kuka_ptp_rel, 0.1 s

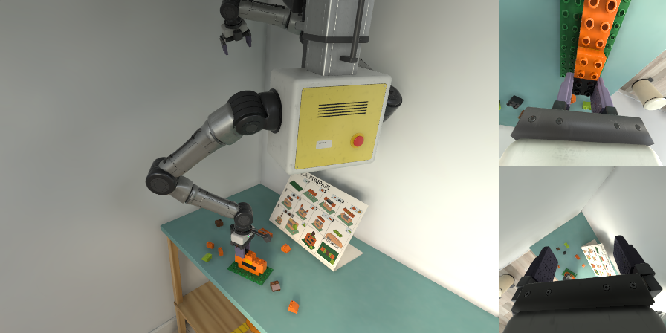R joints 125 -12 -94 55 93 -104 59, 548 118 806, 45 -27 -85, -2 -95 30, 94. L joints 33 46 -117 115 14 -63 -37, 127 213 81, -1 0 -100, -65 76 0, 31. Torso joints 596. Base. Camera -818 513 947, 85 -29 -44, -31 -95 2

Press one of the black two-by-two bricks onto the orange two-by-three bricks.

L: GRIP(45.6)
